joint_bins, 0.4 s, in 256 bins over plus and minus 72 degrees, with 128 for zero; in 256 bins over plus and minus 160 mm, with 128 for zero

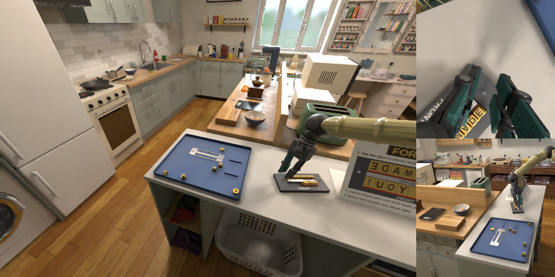R joints 131 63 38 111 -56 -69 -87, 628 -352 972, -17 32 -93, 89 45 -1, 24. Torso joints 643. Base. Camera 139 -1 1507, 81 0 -59, -1 -100 0

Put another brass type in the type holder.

115 104 140 122 133 120 88 54 128 128 128 128
